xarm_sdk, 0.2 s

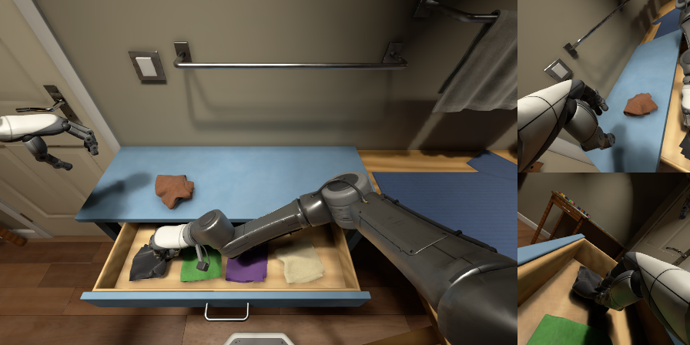R 401 293 755, 1 38 -93, 3 93 38, 0, tips 17 40 135, 26 55 136, 6 58 136, -11 51 132. L 528 447 1042, 13 -11 -99, -76 63 -17, 47, tips 13 -19 134, 25 -82 135, 7 -82 135, -11 -83 131. Base. Head 0 47. Camera 134 3 1412, 68 0 -73, 0 -100 0
right.set_servo_cartesian([400.7, 292.6, 754.8, 157.9, 0.0, 178.0])
right.set_gripper_position(3)
right.move_thumb(16.7, 40.1, 135.3)
right.move_index(25.8, 55.2, 136.1)
right.move_middle(6.1, 58.1, 136.1)
right.move_ring(-11.4, 51.4, 131.8)
left.set_servo_cartesian([527.6, 447.1, 1042.3, -170.2, 0.1, -129.7])
left.set_gripper_position(381)
left.move_thumb(13.4, -19.3, 134.1)
left.move_index(24.9, -82.0, 135.0)
left.move_middle(6.7, -82.1, 135.2)
left.move_ring(-11.2, -82.6, 131.4)
base.move(0.0, 0.0, 0.0)
head.move(0.0, 47.0)

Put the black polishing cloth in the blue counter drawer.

right.set_servo_cartesian([401.8, 285.8, 746.3, 158.2, 0.0, 178.0])
right.set_gripper_position(0)
right.move_thumb(18.7, 56.1, 130.3)
right.move_index(23.7, 48.7, 133.4)
right.move_middle(5.9, 52.3, 133.4)
right.move_ring(-11.4, 51.3, 131.7)
left.set_servo_cartesian([527.5, 447.1, 1042.2, -170.2, 0.1, -129.7])
left.set_gripper_position(380)
left.move_thumb(13.0, -19.5, 134.0)
left.move_index(24.9, -82.1, 135.0)
left.move_middle(6.7, -82.2, 135.2)
left.move_ring(-11.1, -82.7, 131.4)
base.move(0.0, 0.1, 0.0)
head.move(-0.2, 47.1)
